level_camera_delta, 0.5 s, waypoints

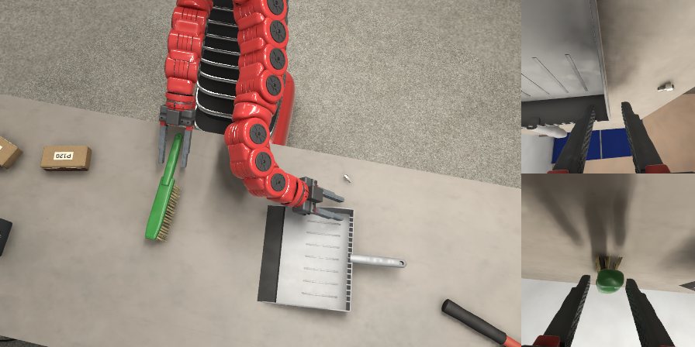R -240 957 388, -17 57 -81, 98 1 -20, 48. L 179 977 264, 76 64 -8, 11 -1 99, 36. Camera 1796, -1 94 34, 100 2 0

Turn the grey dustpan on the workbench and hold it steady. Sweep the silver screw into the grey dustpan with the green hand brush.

R497513491501500499460 L509513498499502500464
